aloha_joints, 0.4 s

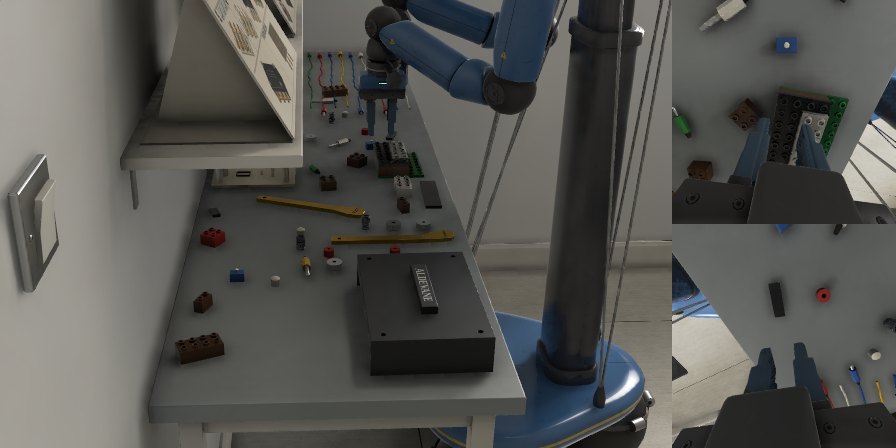R joints 7 -24 134 0 -110 -80, 276 -241 875, 0 0 -100, 96 -29 0, 22. L joints -46 1 108 0 -109 -44, 327 -41 856, 1 0 -100, -100 0 -1, 31. Torso joints 706. Base. Camera 501 1831 1505, -4 -91 -42, -100 4 -1
[-0.804, 0.018, 1.892, -0.003, -1.904, -0.764, 0.33, 0.130, -0.417, 2.340, 0.003, -1.921, -1.401, 0.24, 0.706, 0.000, 0.000, 0.000]

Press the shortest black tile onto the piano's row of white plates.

[-0.677, 0.189, 1.742, -0.004, -1.924, -0.892, 0.21, 0.129, -0.420, 2.343, 0.003, -1.920, -1.400, 0.24, 0.706, 0.000, 0.000, 0.000]
